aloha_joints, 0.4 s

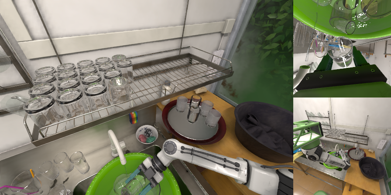R joints 56 51 -106 98 108 -58 -99, 710 175 411, -26 83 -50, -84 -44 -30, 60. Torso joints 610. Base. Head -15 38. Camera 526 172 1014, 76 -21 -62, -26 -97 0
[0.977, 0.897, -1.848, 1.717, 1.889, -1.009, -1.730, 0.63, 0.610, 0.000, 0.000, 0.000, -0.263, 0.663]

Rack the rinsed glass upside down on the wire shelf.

[1.008, 0.965, -1.869, 1.798, 1.874, -0.985, -1.647, 0.53, 0.611, 0.000, 0.000, 0.000, -0.264, 0.662]
